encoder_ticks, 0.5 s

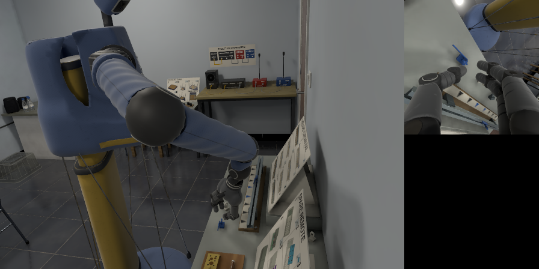R joints 87 74 -125 122 -52 6 12, 419 -366 73, -22 39 -89, -44 78 45, 20, tips 0 -22 177, 15 21 178, -15 20 178. Torso joints 832. Base. Camera 312 -1347 798, 6 93 -37, 99 -10 -10
3041,2890,631,3438,1456,2119,2188,20,0,-22,177,15,21,178,-15,20,178,832,0,0,2048

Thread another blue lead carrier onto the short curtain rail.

2975,2886,664,3412,1484,2105,2185,20,0,-22,177,15,21,178,-15,20,178,833,0,0,2048
